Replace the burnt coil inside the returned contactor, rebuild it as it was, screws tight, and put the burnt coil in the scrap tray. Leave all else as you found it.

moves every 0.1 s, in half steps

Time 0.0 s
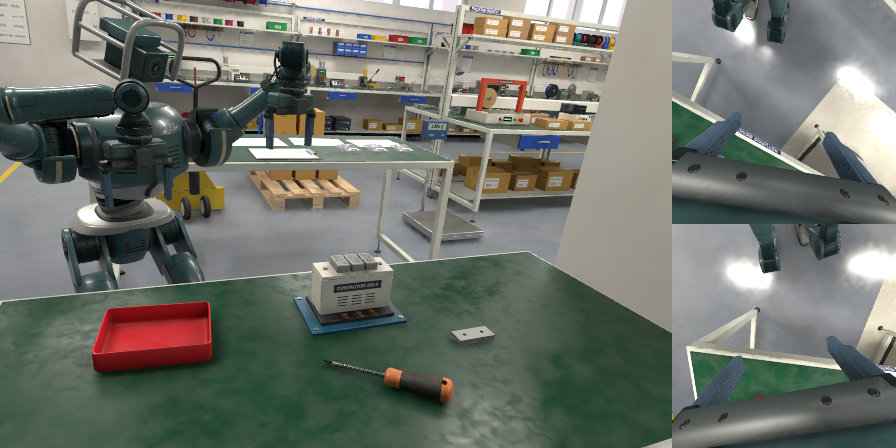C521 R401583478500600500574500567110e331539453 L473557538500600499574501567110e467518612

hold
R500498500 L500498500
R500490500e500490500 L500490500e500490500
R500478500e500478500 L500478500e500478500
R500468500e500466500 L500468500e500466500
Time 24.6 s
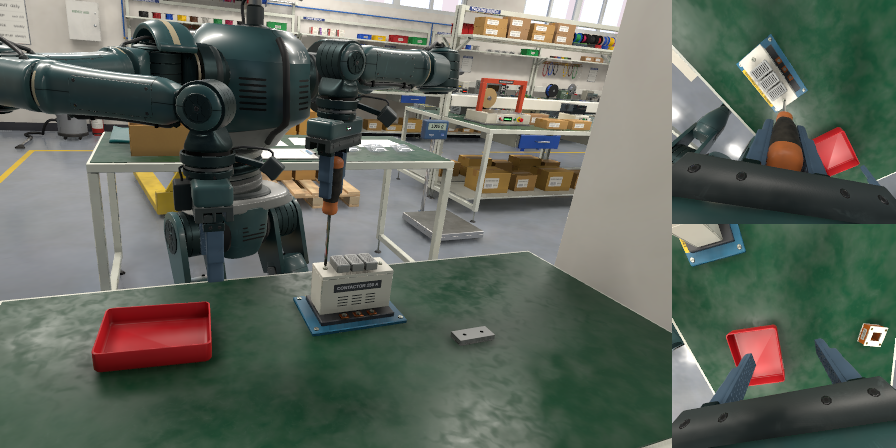C521 R460574394501600499535499406080e385516404 L500557438500600500443500418029e551504494

L500500500500616500500
L500500500500618500500
L500500500500618500500
L500500500500618500500
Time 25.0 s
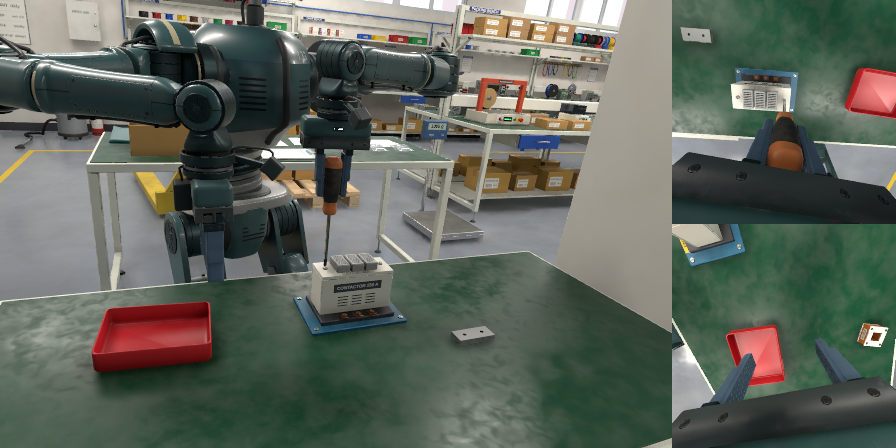C521 R460574394501600499535499406080e385516404 L500557438500600500400500492029e551506494

L500500500500618500500
L500498500500616500500
L500498500500616500500
L500500500500618500500
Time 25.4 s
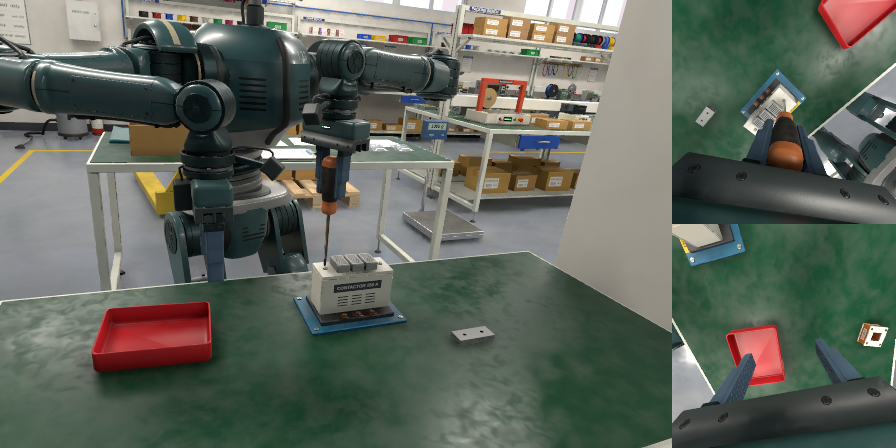C521 R460574394501600499535499406080e385516404 L500557438500600499422500563029e551508494

L500500500500618500500
L500500500500618500500
L500500500500618500500
L500500500500616500500
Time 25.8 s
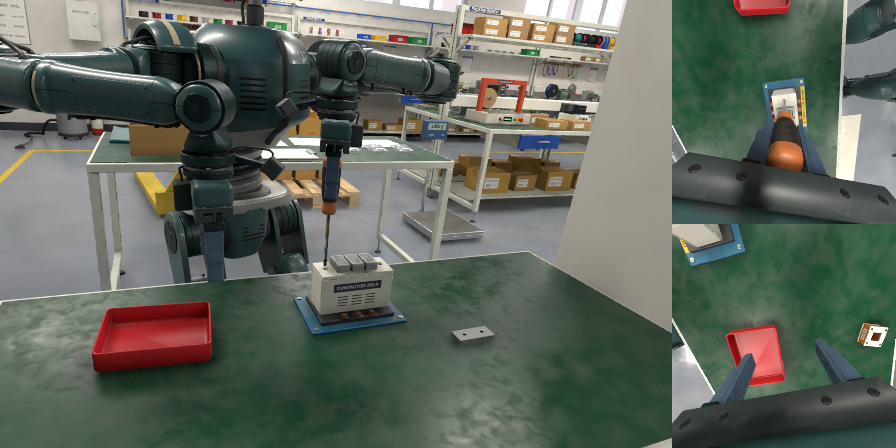C521 R460574394501600499535499406080e385516404 L500557438500600499509501600029e551509494

L500500500500616500500
L500500500500620500500
L500500500500618500500
L500502500500610500500
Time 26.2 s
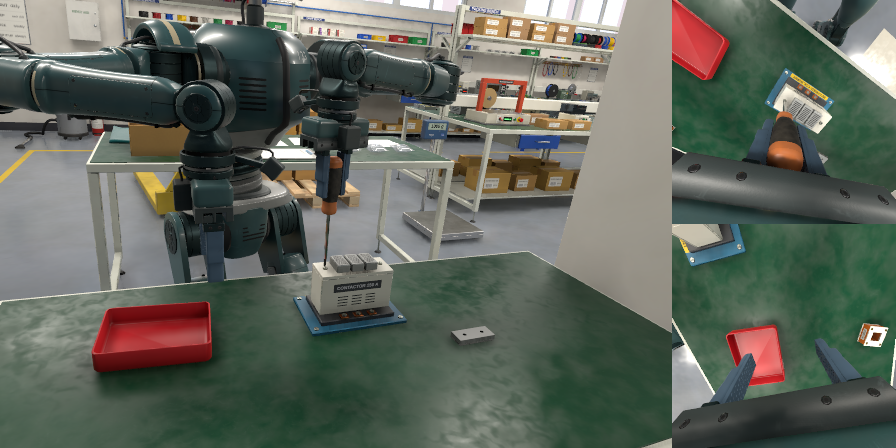C521 R460574394501600499535499406080e385516404 L500557438499600499583501556029e551510494

L500506500501568498500
L500510500501516498500
L500508500500454500500
L500504500500408500500
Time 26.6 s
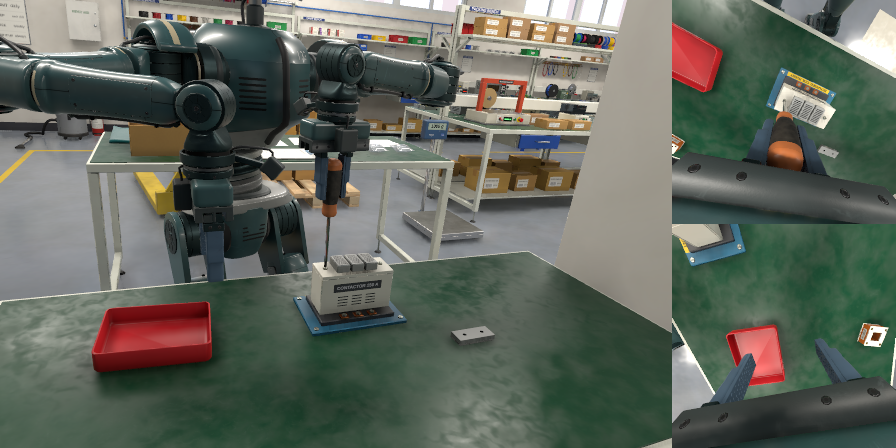C521 R460574394501600499535499406080e385516404 L500558438500600499580501560029e551511494

L500504500500386500500
L500504500499380502500
L500504500499380502500
L498504499499380502500
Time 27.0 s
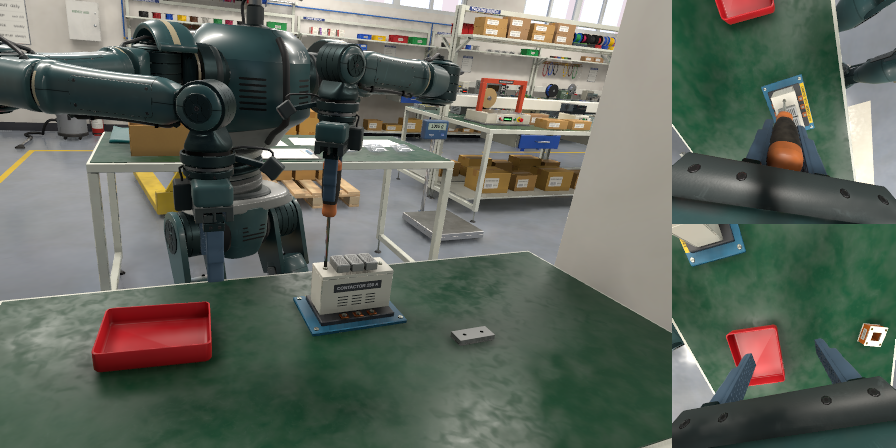C521 R460574394501600499535499406080e385516404 L501558438500600499505501600029e551510494

L498504499500380500500
L498504499500382500500
L500504500499380502500
R500500500 L500504500499378502500
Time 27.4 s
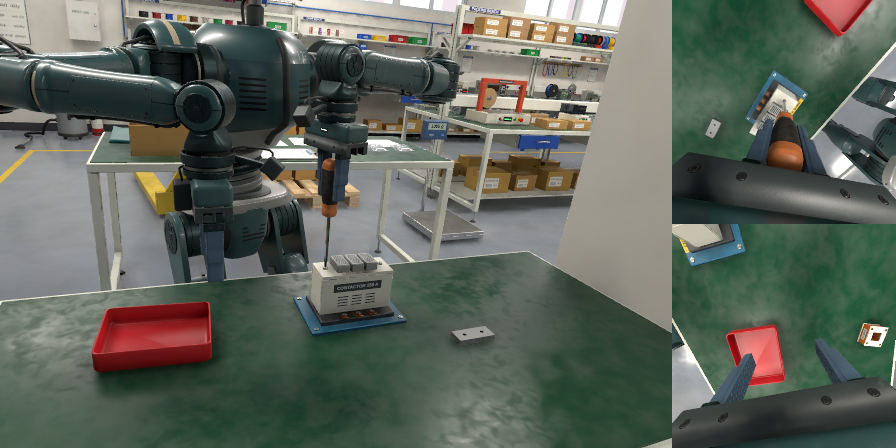C521 R460574394501600499535499406080e385516404 L501558438500600500426501567029e551509494

L498504499499380502500
L498504499500380500500
L498504499500380500500
L498504499498382499500
